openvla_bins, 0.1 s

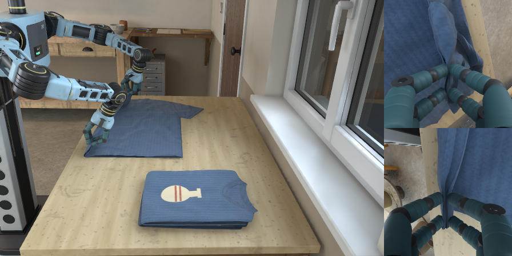R -390 50 1336, -49 80 34, 87 43 23, 2, tips 19 -12 129, 19 6 128, -19 7 128, -19 -12 130. L -327 -184 1746, -41 76 51, -82 -55 16, 0, tips 19 9 129, 19 -7 128, -19 -8 129, -19 8 129. Base. Camera 1450, 3 -91 -41

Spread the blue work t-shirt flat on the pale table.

129 130 129 128 127 131 0 128 128 128 128 128 128 128 128 128 128 128 128 131 133 130 127 130 131 0 128 128 128 128 128 128 128 128 128 128 128 128 128 128 128
